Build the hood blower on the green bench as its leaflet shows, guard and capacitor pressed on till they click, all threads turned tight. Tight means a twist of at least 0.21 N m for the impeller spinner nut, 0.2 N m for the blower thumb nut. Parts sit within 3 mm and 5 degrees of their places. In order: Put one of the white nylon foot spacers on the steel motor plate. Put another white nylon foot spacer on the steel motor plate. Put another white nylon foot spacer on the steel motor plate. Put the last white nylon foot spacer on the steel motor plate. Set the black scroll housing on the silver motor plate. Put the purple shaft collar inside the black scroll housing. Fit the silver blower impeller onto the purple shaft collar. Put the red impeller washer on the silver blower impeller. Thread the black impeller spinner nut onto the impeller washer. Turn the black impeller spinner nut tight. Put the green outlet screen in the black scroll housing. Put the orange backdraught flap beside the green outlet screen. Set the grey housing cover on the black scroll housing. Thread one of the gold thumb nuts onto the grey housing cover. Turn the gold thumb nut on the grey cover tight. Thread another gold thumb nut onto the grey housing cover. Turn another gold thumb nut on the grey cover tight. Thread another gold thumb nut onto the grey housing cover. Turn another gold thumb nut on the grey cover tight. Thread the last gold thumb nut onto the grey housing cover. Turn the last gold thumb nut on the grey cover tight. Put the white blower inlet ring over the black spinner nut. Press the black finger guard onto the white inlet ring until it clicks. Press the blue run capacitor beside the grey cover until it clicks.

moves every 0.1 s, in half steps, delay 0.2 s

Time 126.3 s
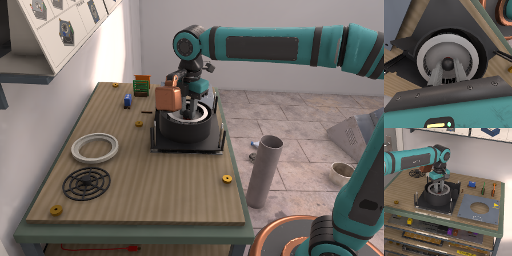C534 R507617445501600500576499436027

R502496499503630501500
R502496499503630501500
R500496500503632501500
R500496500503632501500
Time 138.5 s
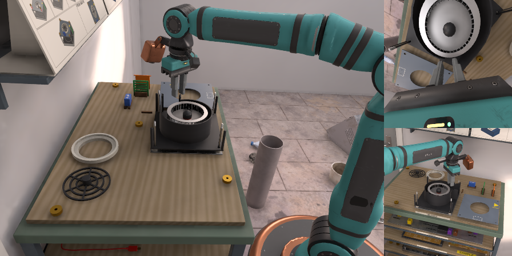C534 R495606465499600503437502423022

R412510619502428511500
R406516608501432513500
R401520602499440517500
R408522586500454519500
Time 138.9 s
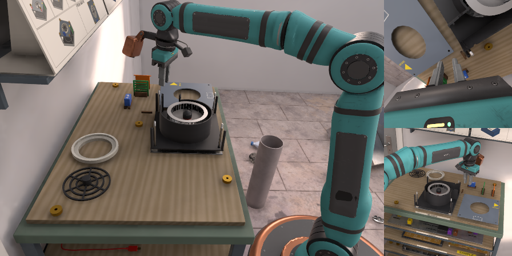C534 R482608485494600504471502404022

R420520568499468517500
R439514546501484513500
R457510530501494509500
R478504514
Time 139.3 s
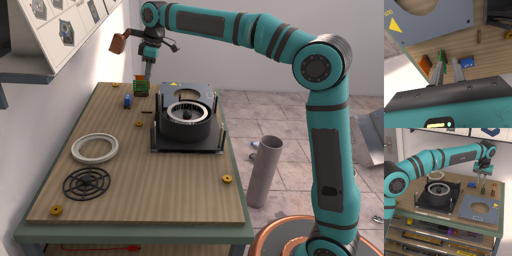C534 R466612501484599499501500400022

R492500505
hold
hold
hold
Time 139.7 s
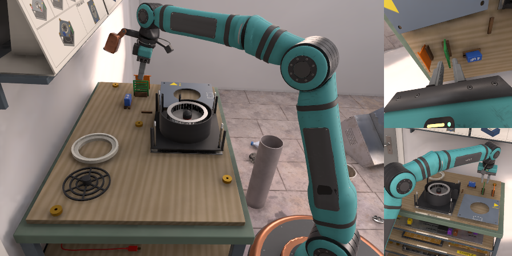C534 R460614506480598499504500400022

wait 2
R502518496499500503500
R502536496
R502544496
R501534497
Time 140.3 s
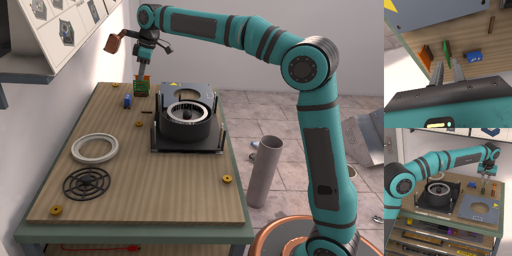C534 R460616505479598499504500400022

R501518497
R502506499
hold
R503498498500500500478
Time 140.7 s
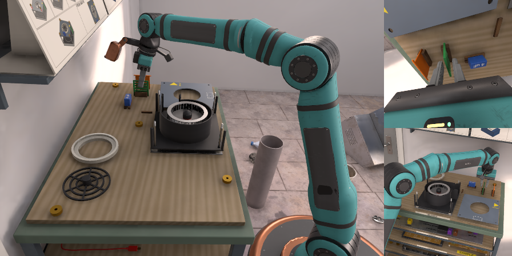C534 R460622505479598499504500400022

hold
hold
hold
hold
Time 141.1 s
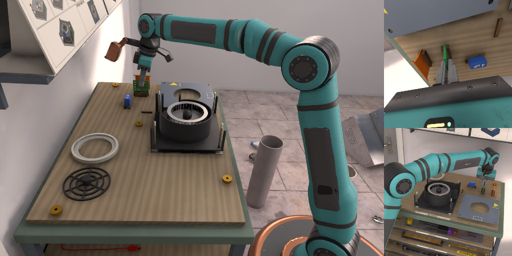C534 R460622505479598499504500400004

hold
R502476499
R503458498
R515452493
R531460485
R559466466
R586462449501500497500
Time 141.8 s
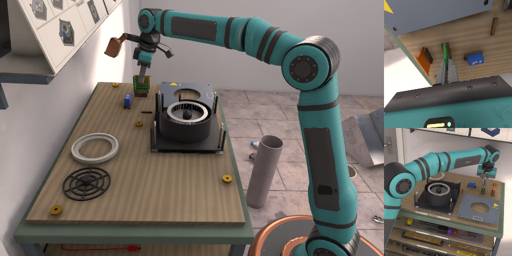C534 R461617505479598499504500400004

R604450428
R606438413
R598426405
R587422403
